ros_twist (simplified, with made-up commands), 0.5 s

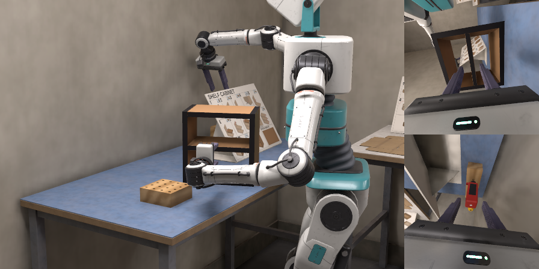R 500 -641 246, -18 -47 -86, 93 -37 1, 66. L 365 117 129, 1 -100 0, 1 0 -100, 50. Base. Camera -29 2007 605, 22 -95 -21, -97 -22 0

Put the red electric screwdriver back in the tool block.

finished: true
